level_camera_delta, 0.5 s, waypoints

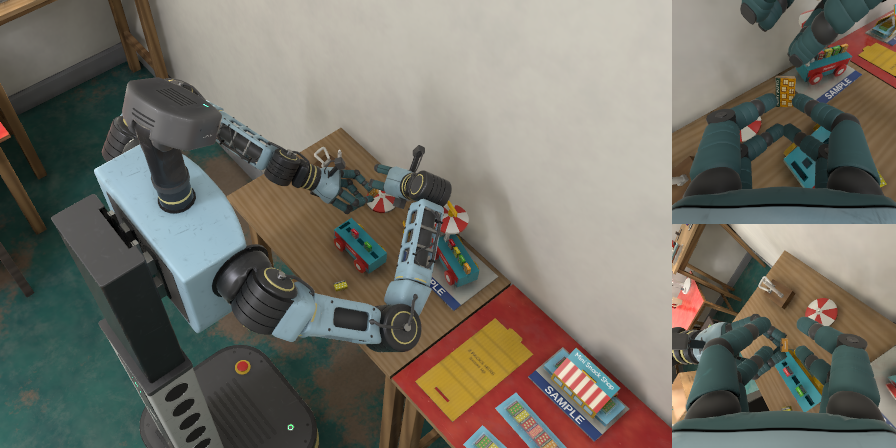R 95 1379 1110, -37 66 65, 87 50 -2, 26, tips 19 -21 131, 19 21 131, -19 21 131, -19 -21 131. L 47 1443 1112, 87 50 -2, -1 -1 -100, 14, tips 19 16 130, 19 -14 130, -19 -6 127, -19 6 127. Base. Camera 1578, -1 81 58, 100 2 0

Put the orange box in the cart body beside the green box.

R487523511500500500499t500500499i500500500m500500500r500500500 L499500500500500500486t500490496i500518492m500508496r500493497 B500501500
